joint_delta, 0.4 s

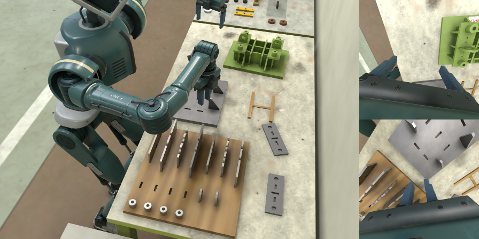R joints 96 21 -84 97 -83 96 -74, 433 -36 984, 0 1 -100, 49 87 1, 26. L joints 0 115 2 108 -66 85 -94, 360 440 1019, -1 1 -100, 93 -36 -1, 110. Torso joints 344. Base. Camera 589 -1012 1875, -17 68 -71, 97 25 0

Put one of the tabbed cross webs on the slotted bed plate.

R502587502569511504656500 B500500500
